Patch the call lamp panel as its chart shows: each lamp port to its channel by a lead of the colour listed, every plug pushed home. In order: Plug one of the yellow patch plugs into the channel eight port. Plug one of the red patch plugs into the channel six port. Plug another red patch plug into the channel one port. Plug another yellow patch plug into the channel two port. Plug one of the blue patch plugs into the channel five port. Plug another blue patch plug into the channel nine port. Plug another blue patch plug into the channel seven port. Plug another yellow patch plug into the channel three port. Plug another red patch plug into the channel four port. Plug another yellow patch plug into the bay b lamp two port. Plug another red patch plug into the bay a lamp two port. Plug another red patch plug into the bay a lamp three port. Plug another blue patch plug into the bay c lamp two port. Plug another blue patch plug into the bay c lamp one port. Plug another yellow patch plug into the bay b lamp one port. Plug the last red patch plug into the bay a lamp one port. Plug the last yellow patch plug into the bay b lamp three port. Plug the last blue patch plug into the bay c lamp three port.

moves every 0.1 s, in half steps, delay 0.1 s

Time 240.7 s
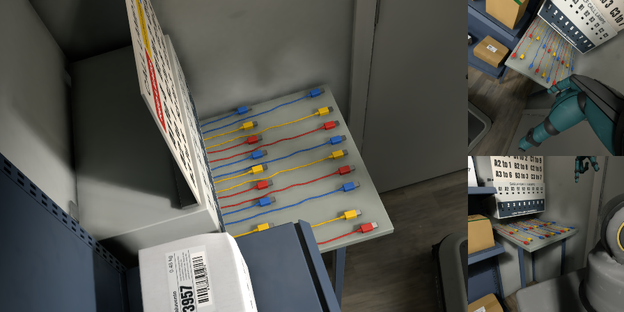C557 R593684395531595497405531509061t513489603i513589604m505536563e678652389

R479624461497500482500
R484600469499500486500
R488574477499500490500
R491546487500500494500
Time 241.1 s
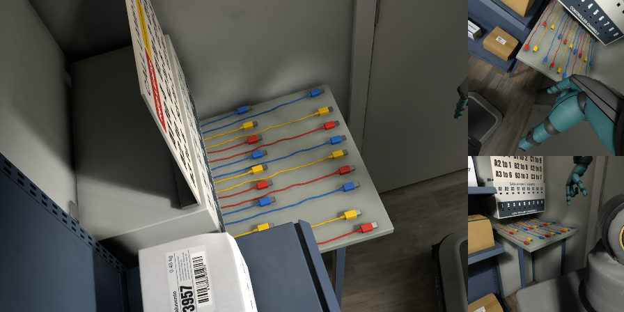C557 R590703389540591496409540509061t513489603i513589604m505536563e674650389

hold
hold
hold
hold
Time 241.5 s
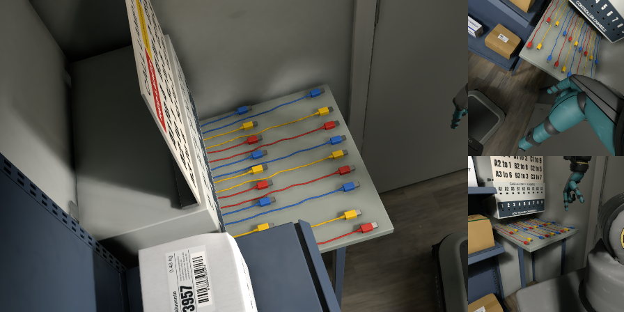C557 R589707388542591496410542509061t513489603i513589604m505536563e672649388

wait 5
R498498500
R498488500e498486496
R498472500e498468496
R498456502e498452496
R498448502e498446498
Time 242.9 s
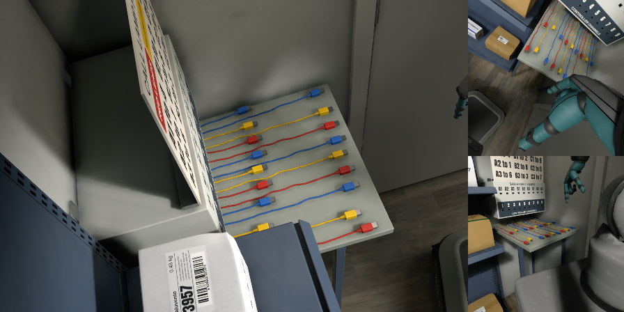C557 R589698388542591496410542509061t513489603i513589604m505536563e671640388

hold
hold
hold
B502499502
B509495506
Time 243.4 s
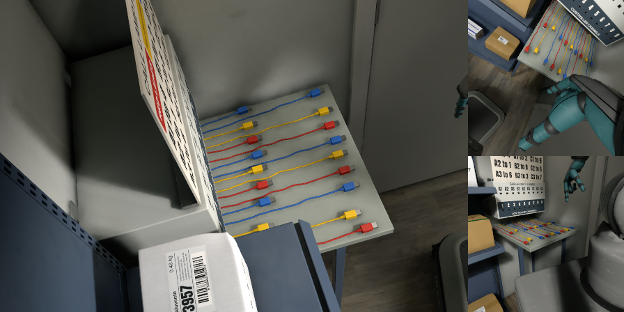C557 R589697388542591496410542509061t513489603i513589604m505536563e671640388

B519488512
B529482519
B538477526
B546474531
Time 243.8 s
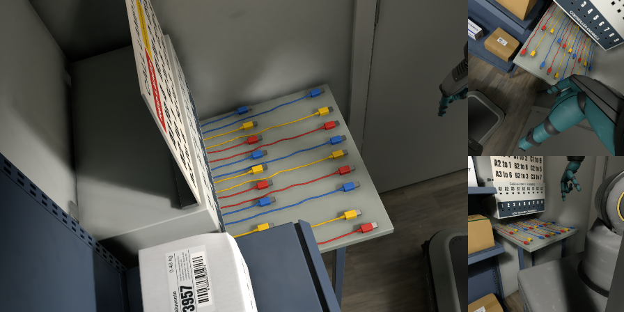C557 R580697391542591498409542505061t513489603i513589604m505536563e664640393

B553470535
B557467537
B559466539
B560466540
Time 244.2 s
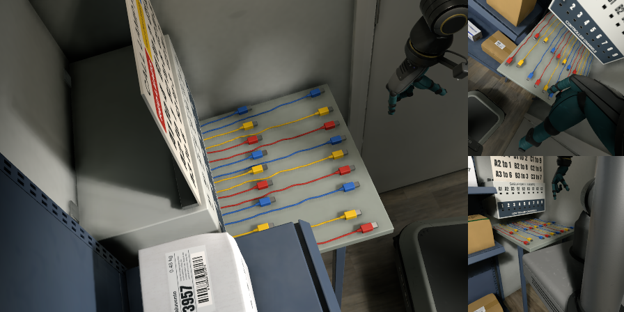C557 R556698396542591502409542496061t513489603i513589604m505536563e641640406

B559467539
B555469536
B550471533
B543475529
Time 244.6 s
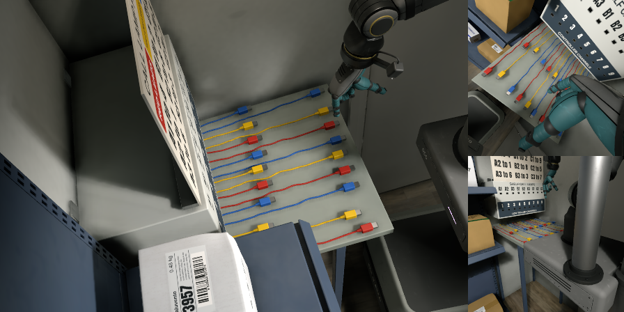C557 R530698399542591507410542486061t513489603i513589604m505536563e613640418

B534480523
B524485517
B515491510
hold
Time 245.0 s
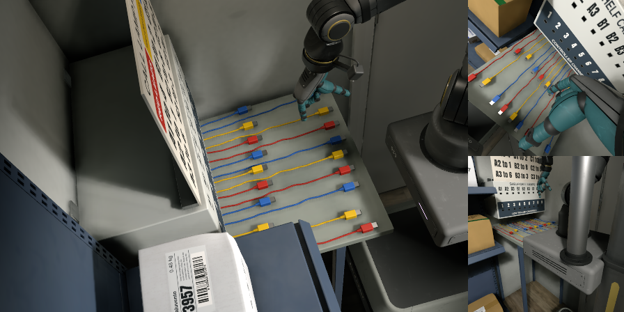C557 R515698399541591509411542480061t513489603i513589604m505536563e595640424

hold
hold
hold
hold
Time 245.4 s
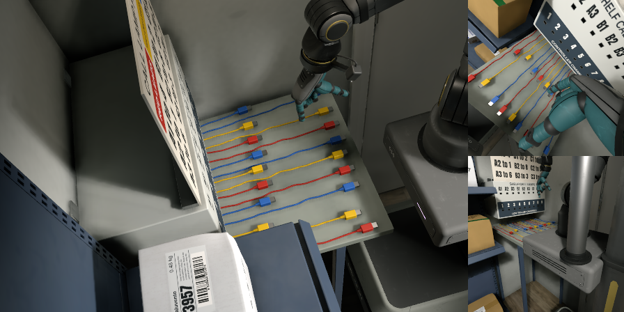C557 R515697399541591509411542480061t513489603i513589604m505536563e593640424

R493506492498492498500t500504501i500496501
R487514481498484498500t500510501i500491501
R475530462494466494500t500511501i500488501
R464544444492452495500t500513500i500487500
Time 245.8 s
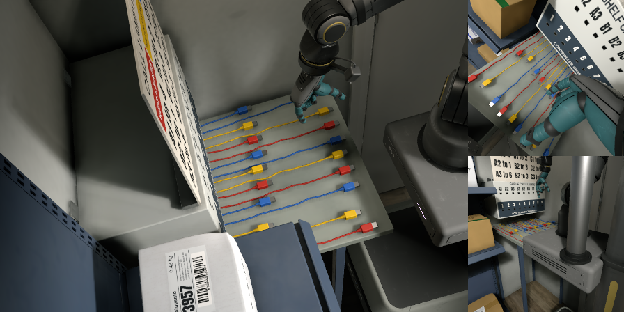C557 R514699397541591510413542476050t513496605i513582605m505536563e592640424

R455556429488438495500t500512500i500487500
R449562419484428497500t500512500i500488500
R446566413482422499500t500513500i500488500
R446568409478420501500t500511500i500493500
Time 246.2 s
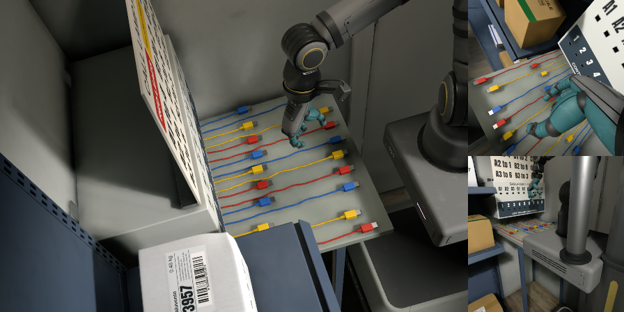C557 R507707387539590518427543446028t513511605i513566605m505536563e580638422

R446570409476420504500t500508500i500495500
R446574409474422506500t500502500i500496500
R448576409473422510500t500499500i500499500
R448576411471424512500t500504499i500494499m500500499
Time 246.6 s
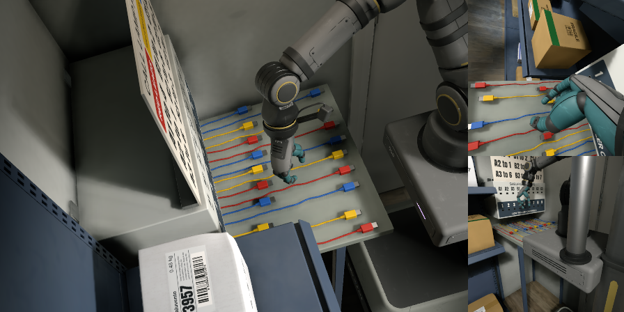C557 R498718373529593522457533416016t513519605i513559605m505536563e561645425

R450576413469424516500t500502500i500499500m500501500
R453578419467426518500t500504499i500496499m500500499
R455584429467430520500t499500500i500501500m500500501
R460592442467436522500
